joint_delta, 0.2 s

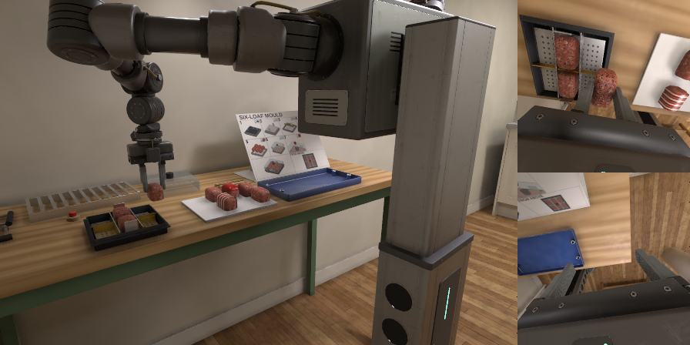R joints -29 127 23 115 -65 24 137, 428 -467 1163, 0 0 -100, 0 -100 0, 110. L joints 102 63 -119 115 -71 -2 -48, 427 434 988, 0 0 -100, -13 -99 0, 35. Torso joints 837. Base. Camera -410 699 1237, 77 -58 -25, -60 -80 -2

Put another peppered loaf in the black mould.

R502502501499498503500500 L514524486402499532397499 T497
